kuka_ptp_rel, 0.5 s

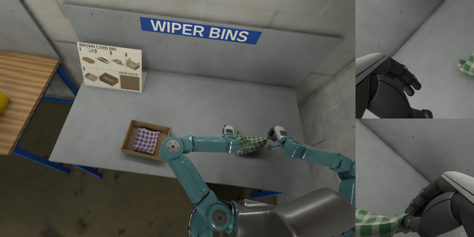R joints 95 26 -84 113 44 -92 85, 528 -57 1011, 14 0 -99, 99 -1 14, 0, tips 15 42 122, 20 56 125, 5 57 124. L joints 109 52 -105 130 50 -73 85, 486 186 978, 6 0 -100, -100 2 -6, 37, tips 15 -21 124, 21 -73 125, 4 -73 125. Torso joints 282. Base. Camera 46 424 1978, 44 5 -90, 19 -98 5

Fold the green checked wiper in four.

R: PTP_REL {A1 -3.44, A2 6.21, A3 -1.00, A4 2.43, A5 -1.85, A6 3.64, A7 -1.53}
R: GRIP(0.1)
L: PTP_REL {A1 -2.01, A2 -5.63, A3 0.73, A4 -2.39, A5 -1.21, A6 -1.67, A7 3.15}
L: GRIP(36.8)
